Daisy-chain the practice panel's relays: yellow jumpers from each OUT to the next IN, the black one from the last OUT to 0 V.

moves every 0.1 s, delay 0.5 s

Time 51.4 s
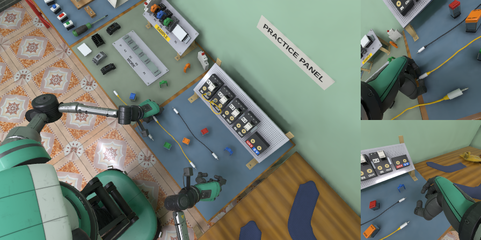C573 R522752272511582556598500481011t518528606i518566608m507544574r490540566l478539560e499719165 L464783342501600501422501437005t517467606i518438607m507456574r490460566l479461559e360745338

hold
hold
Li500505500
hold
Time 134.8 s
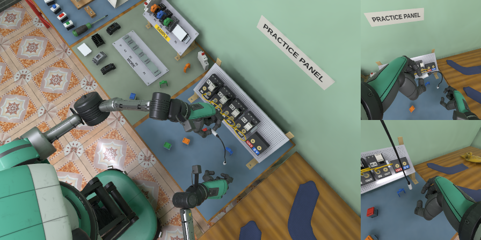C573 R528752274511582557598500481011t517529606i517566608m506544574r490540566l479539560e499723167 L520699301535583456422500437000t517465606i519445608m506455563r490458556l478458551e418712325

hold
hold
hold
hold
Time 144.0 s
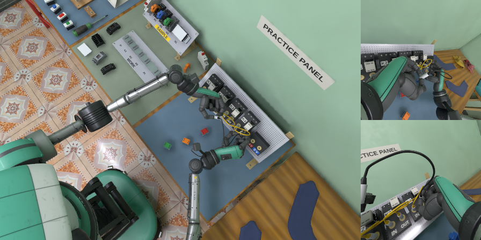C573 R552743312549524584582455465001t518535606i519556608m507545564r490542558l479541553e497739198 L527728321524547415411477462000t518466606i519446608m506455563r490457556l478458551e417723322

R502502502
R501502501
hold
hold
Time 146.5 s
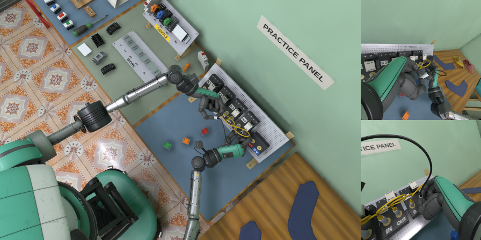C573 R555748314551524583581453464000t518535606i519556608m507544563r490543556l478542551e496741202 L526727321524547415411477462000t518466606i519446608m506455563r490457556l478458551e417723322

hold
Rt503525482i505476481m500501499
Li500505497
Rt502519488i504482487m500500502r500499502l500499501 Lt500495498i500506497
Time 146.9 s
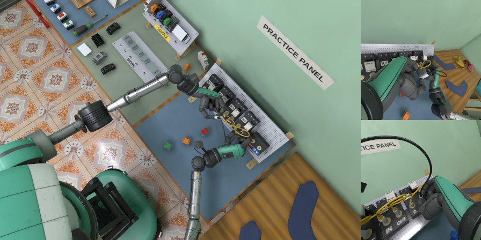C573 R555748314551525582581454464000t518535607i519556609m507544563r490543556l478542551e496741201 L527728321524547415411476462000t517465606i520445608m506455563r490457556l478458551e417723322

Rt501507496i501496495m500498507r500496504l501499503
Rt500497500i499506498m500499507r500498508l501498507
Rt500495501i499507499m500498506r500499507l500499504
Rt500494501i499507500m500500502
Rt500497500i499503501m500500502r500500502l500500502
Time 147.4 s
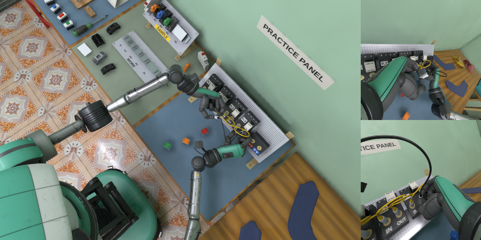C573 R555748314551525583581454464000t518535607i519556609m507545563r490543556l478542551e496741201 L527728321524547415411477462000t517465606i519445608m506455563r490457556l478458551e417723322

Rt500500499m499501504
R500500499t500498499i500502500r500500501
R498499497t500498500m500500502l500500501
R496498493
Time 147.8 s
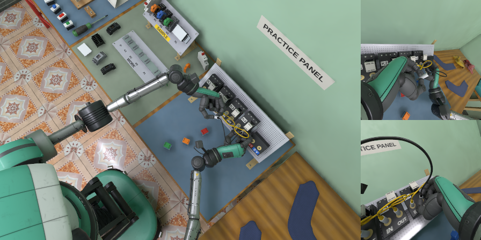C573 R555748314551525583581453464005t517532607i518562607m507543571r490540564l478540557e496740201 L527728321524547415411477462000t517465606i519446608m506455563r490457556l478458551e417723322

R493497487500500501500l501500501e504497486
R490496483500500502500
R489497480499500506500
R489499478498499511500
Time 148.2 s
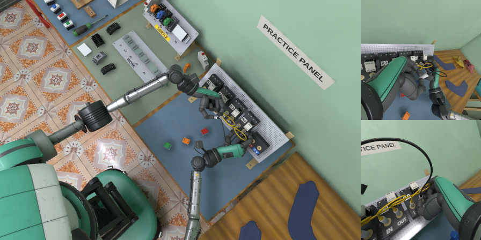C573 R555748314551525583581454464009t517530606i518565608m506544574r490540566l478539558e496740201 L527728321524547415411477462000t517465606i519446608m506455563r490457556l478458551e417723322

R489501477497499514500
R489502478496499517500 L499500499
R490503478496499518500e504486477 L498503496500499500500
R490503478496500518500 L495508491499497501500
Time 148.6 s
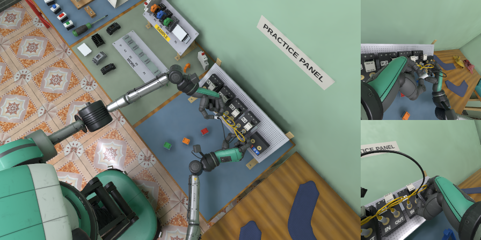C573 R552747308550526582582456464011t517529607i518566608m506543574r490540566l479539559e497739193 L527728321524547415411476462000t517465606i519446608m506455563r490457556l478458551e417723322

R489501480495499518500 L489515483498493501500
R487500483495499518500 L485521476497491501500e472541505
R486496489496499518500 L486522472497491501500e471532507
R485493495496499519500 L491521471497491501500e477522506
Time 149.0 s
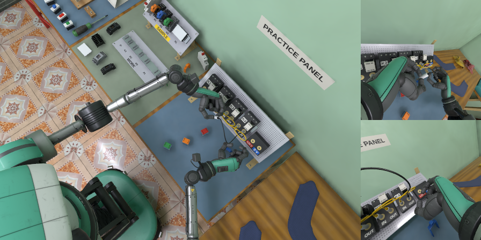C573 R546748298541540582591474467011t517529607i518566608m506543574r490540566l479539559e498736182 L526728320524547415411477462000t517465606i519446608m506455563r490457556l478458551e417724322

R484491499496499519500 L501517473498492501500e487510504
R484492500495499519500 L510514475498493501500e499503499
R484491500495499518500 L515510477498494501500
R484491500496499518500 L515509479498495501500
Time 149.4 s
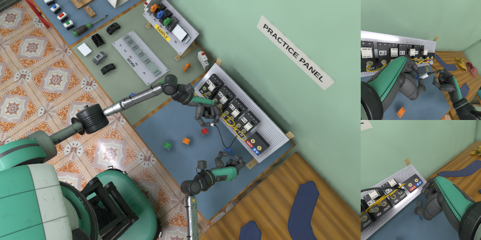C573 R541749290528555579595496469011t517529607i518566608m506543574r490540566l479539559e499730175 L522735313532545417416474453000t517465606i519446608m506455563r490457556l478458551e406739324

R485492500496500518500 L511506485499496501500
R485493500496500517500 L507504490500497500500
R489494501497499512500 L504501496500498500500
R493496500498499508500 L501500499
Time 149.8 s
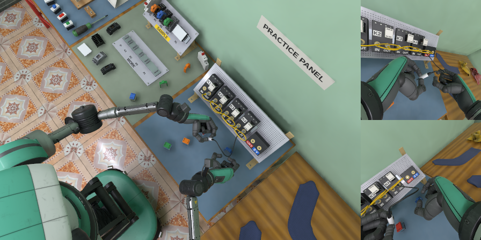C573 R533745289510565575593521469011t517529607i518566608m506543574r490540566l479539559e501727178 L524742301542543420422471444000t517465606i519446608m506455563r490457556l478458551e404742324

R496498500
hold
hold
hold
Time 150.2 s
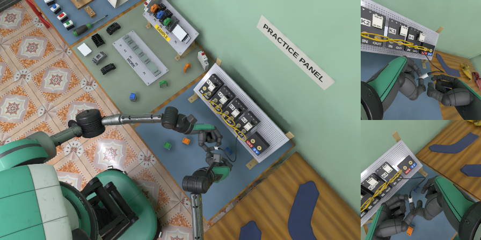C573 R526742289493569572585542468011t517529607i518566608m506543574r490540566l479539559e502726182 L529745295545542422426470440000t517465606i519446608m506455563r490457556l478458551e407743321

R502499504501500501500
R505500508502501501500
R506500512502501501500e501499508
R506500513502501501500
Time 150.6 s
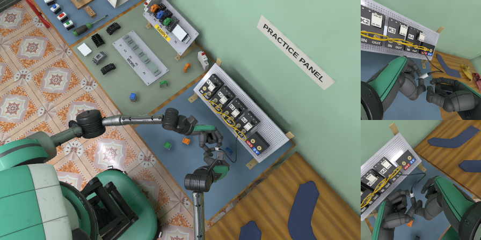C573 R524742289489570571583545468011t517529607i518566608m506543574r490540566l479539559e503726183 L529745295546543422426469440000t517465606i519446608m506455563r490457556l478458551e407743321

R505498511
R503499508
R502499504
Lt502495497
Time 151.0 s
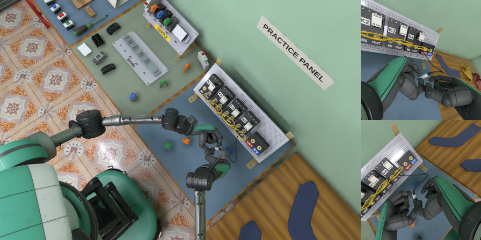C573 R526742292489568572582547468011t517529607i518566608m506543574r490540566l479539559e503726186 L529745295546543422426469440000t517465606i519446608m506455563r490457556l478458551e407743321

hold
hold
hold
R499500500
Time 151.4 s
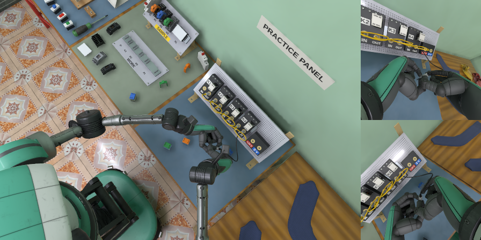C573 R528742296489567573582548468011t517529607i518566608m506543574r490540566l479539559e503725189 L529745295546543422426469440000t517465606i519446608m506455563r490457556l478458551e407743321

Rt500503500i500497500
Rt500505500i500495500
hold
Ri501495500
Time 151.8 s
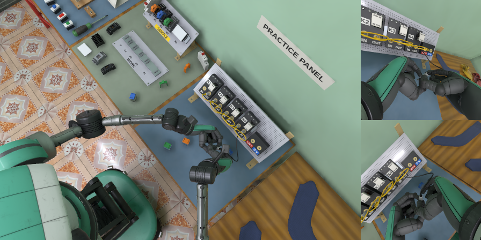C573 R528742296489567573582548468011t517529607i518566608m506543574r490540566l479539559e503725189 L529745295546543422426469440000t518465606i519446608m506455563r490457556l478458551e407743321

Ri501495500
R500500500t500501500i501495500
Rt500502500i500495500
Rt500499500i500499500
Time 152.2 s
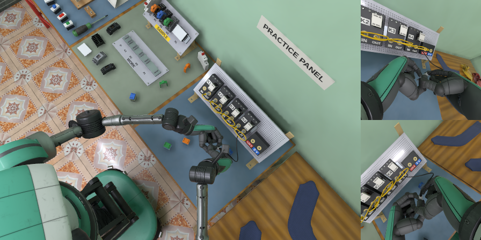C573 R528742296489567573582548468005t517533607i518562608m506543574r490540566l479539559e503726189 L529745295546543422426469440000t518465606i519446608m506455563r490457556l478458551e407743321

Rt500502498i500497498m500500499r500500499l500500499
Rt501504497i501495497m500500497r500500497l500500497
hold
Rm500500497r500500497l500500497
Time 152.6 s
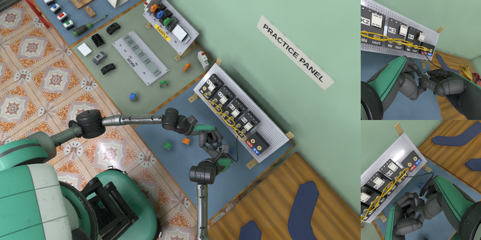C573 R528742296489567573582548468001t517534607i519556608m506543574r490540566l479539559e503726189 L529745295546543422426469440000t518465606i519446608m506455563r490457556l478458551e407743321

Rt500504499m500500497r500500497
Rm500500497l500500498
Rm500500497r500500497l500501498
Lt500496498i501505497
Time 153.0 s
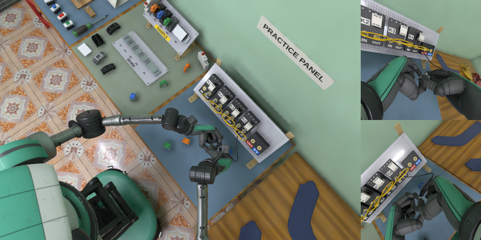C573 R528742296489567573582548468000t518534606i519556608m507543572r490540564l479540557e503726189 L529745295546543422426469440000t518465606i519446608m506455563r490457556l478458551e407743321

Rm500500497r500501498l500501498 Lt500499499i500502499
Lt500501500i500499500
Lt500502500i500499500
Rm500501499r499501499 Lt500502500i500498500
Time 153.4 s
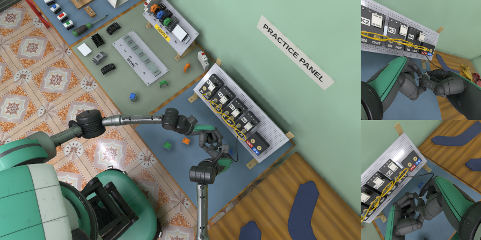C573 R528742296489567573582548468000t517534606i519556608m507543568r491540560l479540554e503726189 L529745295546543422426469440000t518465606i519446608m506455563r490457556l478458551e407743321

Lt500503500i499498500
Lt500505500i499493500m500500502r500501501l500501501
Lt500503500m500501506r500500503
Lt500500501m500500506r500501504l501502505
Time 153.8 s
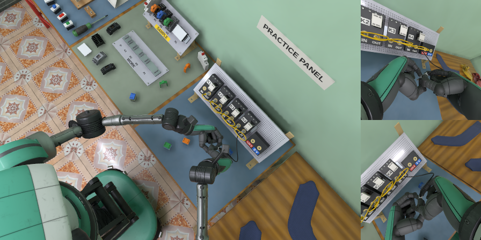C573 R528742296489567573582548468000t517534606i519556608m507543565r491541559l478541553e503726189 L529745295546543422426469440002t518467606i519444608m506455563r490457556l478458551e407743321

Lm500500506r500503505l501501504
Lt500501500i500497500m500500505r500502506l501501506
R502499499501500498500 L498498503m500500502l500501504
R505499498502501495500 L495496507m500500502r500499503
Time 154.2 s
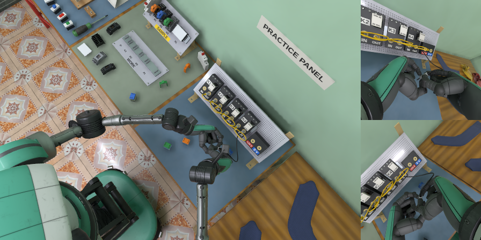C573 R528742296489567573582548468001t517534606i519556608m507544565r490542558l478541552e503726189 L529745295546543422426469440009t518471606i518438608m506456566r490458557l478459551e407743321

R510499496502501490500 L491493512500501500500m500500502r500500502l500500502
R514498494503501486500 L487491516501503499500
R516498493503502484500 L483489518502507499500
R516498493503502484500 L483488518503511499500
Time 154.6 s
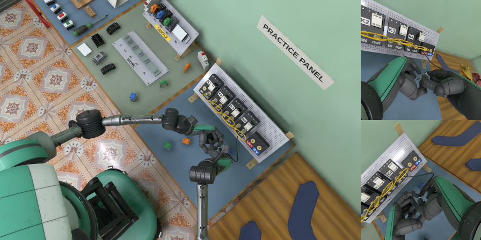C573 R528742296489567574582547469001t517534606i519556608m507544565r490542558l478541552e503726189 L528744296546543422426469440011t518471606i518435608m506456572r490460564l479461558e407743321

R517498494504502483500 L498483516503512498500
R518499493504502483500 L515481512503512498500
R517499493504502484500 L529479508503511498500
R517499493503502485500 L535479505502509499500
